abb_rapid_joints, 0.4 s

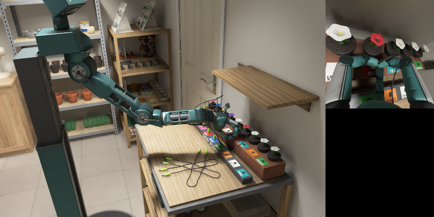R joints 19 41 52 51 -49 54, 767 -184 111, 76 -35 -55, -41 -91 1, 1, tips 0 -13 135, 2 1 135, -9 5 134. Torso joints 704. Base. Camera 115 -1185 808, 23 87 -43, 96 -28 -5
MoveAbsJ [19.2,41.4,52.1,50.7,-48.7,53.6], vmax, fine, tool0;
g_MoveTo 0.6;
Set_thumb [0.0,-12.7,134.9];
Set_index [2.3,1.3,135.4];
Set_middle [-9.1,5.2,134.4];
Set_torso [703.9];
Set_base [0.0,0.0,0.0];

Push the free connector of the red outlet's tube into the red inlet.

MoveAbsJ [19.0,42.9,44.5,54.1,-45.6,48.5], vmax, fine, tool0;
g_MoveTo 0.0;
Set_thumb [0.0,-5.6,132.5];
Set_index [-6.7,-3.7,129.0];
Set_middle [-1.9,1.2,130.0];
Set_torso [702.9];
